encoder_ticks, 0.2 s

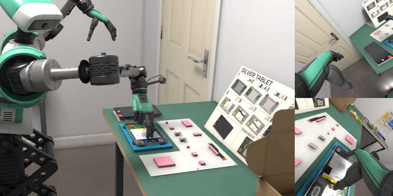R joints 115 37 -114 101 83 -105 150, 494 -219 889, -2 2 -100, -1 -100 -2, 96, tips 16 -11 123, 24 103 125, 6 109 124, -10 43 56, -22 42 51. L joints 116 65 -58 126 -90 105 -122, 400 207 1167, 0 0 -100, -100 0 0, 96, tips 15 12 123, 21 -106 124, 4 -106 125, -13 -107 122, -28 -104 102. Torso joints 208. Base. Camera 84 -1511 1494, 29 90 -33, 96 -29 3
3357,2473,747,3203,2991,849,3759,96,16,-11,123,24,103,125,6,109,124,-10,43,56,-22,42,51,3366,2791,1383,3479,1027,3244,661,96,15,12,123,21,-106,124,4,-106,125,-13,-107,122,-28,-104,102,208,0,0,2048

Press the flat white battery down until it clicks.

3360,2474,749,3204,2993,845,3757,96,16,-11,123,24,105,124,6,106,125,-10,41,62,-21,40,55,3365,2790,1383,3479,1026,3244,661,96,15,12,123,21,-106,124,4,-106,125,-13,-107,122,-28,-104,102,208,0,0,2048
